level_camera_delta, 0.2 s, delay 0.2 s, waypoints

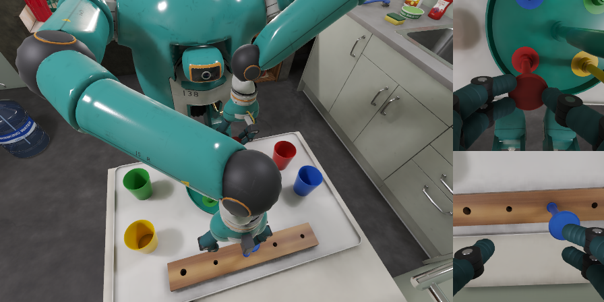R 34 448 118, 0 100 0, 96 0 28, 60, tips 0 -39 146, 12 37 146, -12 38 147. L 49 485 408, -3 100 -1, -96 -3 -29, 22, tips 0 21 145, 12 -18 145, -12 -19 145. Base. Camera 628, 3 80 60, 100 -4 0

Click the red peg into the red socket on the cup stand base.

R500499500500500500499t500500500i500500500m500500500 L503517503501500499485t500495499i500502500m500503500 B499500500
